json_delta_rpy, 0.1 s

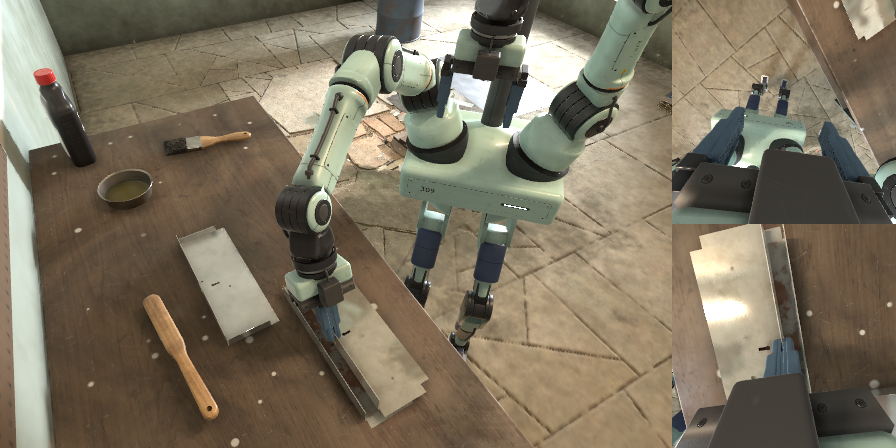R 588 -209 921, 23 25 -94, 74 -67 0, 1. L 292 -58 1189, 0 0 -100, 0 -100 0, 94. Camera 991 -79 1583, -68 -21 -70, -29 96 0

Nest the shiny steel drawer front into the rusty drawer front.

{"right": {"position": {"x": 0.0, "y": -0.4, "z": -4.5}, "grip": 0.00}}
